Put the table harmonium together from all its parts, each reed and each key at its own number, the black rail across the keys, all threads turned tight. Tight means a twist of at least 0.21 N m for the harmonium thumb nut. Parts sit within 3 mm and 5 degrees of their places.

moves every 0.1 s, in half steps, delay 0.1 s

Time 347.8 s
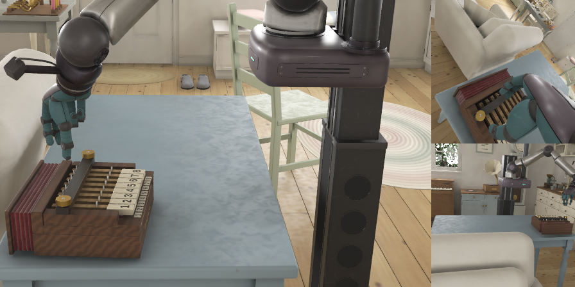C521 R434607517499600500451500587059t515510624i524584625m506584625r490540566l479539560e506505542

hold
hold
R502498501
hold
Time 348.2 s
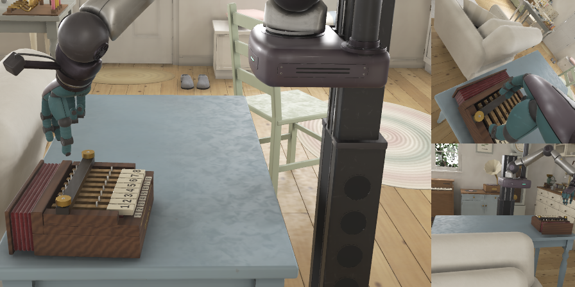C521 R434606517500600500451500587059t515510624i524584625m506584625r490540566l479539560e506505542

hold
hold
hold
hold
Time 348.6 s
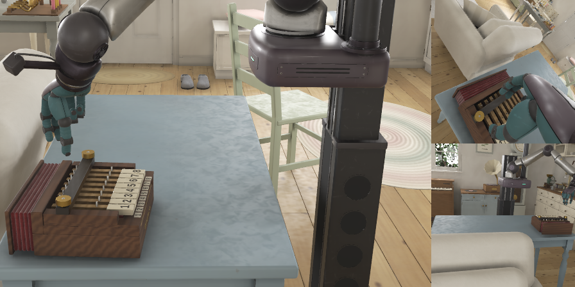C521 R433606517500600500451500587059t515510624i524584625m506584625r490540566l479539560e506505542

hold
hold
hold
hold
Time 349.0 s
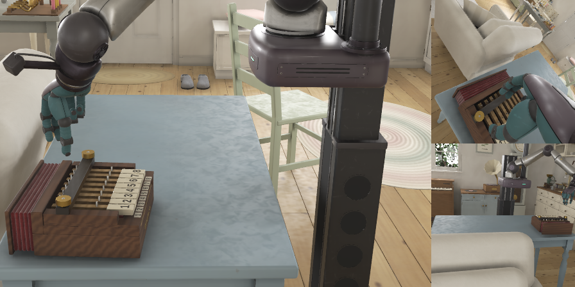C521 R433606517500600500451500587059t515510624i524584625m506584625r490540566l479539560e506505542

done
